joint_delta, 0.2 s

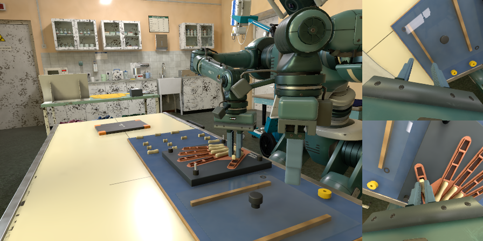R joints 90 -3 -102 83 92 -78 -135, 402 94 791, 0 0 -100, 65 -76 0, 11. L joints 94 63 -93 89 -88 90 -21, 488 384 869, 0 0 -100, -72 -69 0, 46. Torso joints 291. Base. Camera 783 657 1034, -35 -91 -21, -93 37 -4

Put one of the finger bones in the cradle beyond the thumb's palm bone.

R497500498499497502500497
